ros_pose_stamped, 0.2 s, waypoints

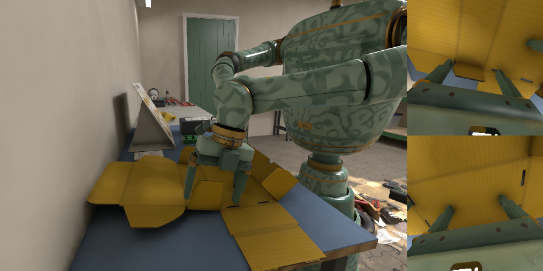R 500 43 15, 0 0 -100, -20 -98 0, 103. L 614 153 39, 23 -5 -97, -94 23 -24, 100. Base. Camera 793 490 278, -41 -87 -27, -90 43 -1
right_pose: {position: {x: 0.5003, y: 0.0429, z: 0.0148}, orientation: {x: 0.995, y: -0.099, z: 0.002, w: 0.000}}
right_gripper: {position: 0.1032}
left_pose: {position: {x: 0.6144, y: 0.1532, z: 0.0393}, orientation: {x: -0.614, y: 0.780, z: -0.094, w: 0.075}}
left_gripper: {position: 0.0999}
base: {forward: 0.0000, left: 0.0000, turn_left: 0.000}

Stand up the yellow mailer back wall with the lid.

right_pose: {position: {x: 0.4996, y: 0.0422, z: 0.0055}, orientation: {x: 0.995, y: -0.099, z: 0.001, w: 0.000}}
right_gripper: {position: 0.1035}
left_pose: {position: {x: 0.6144, y: 0.1526, z: 0.0399}, orientation: {x: -0.615, y: 0.782, z: -0.081, w: 0.061}}
base: {forward: 0.0001, left: 0.0000, turn_left: -0.001}
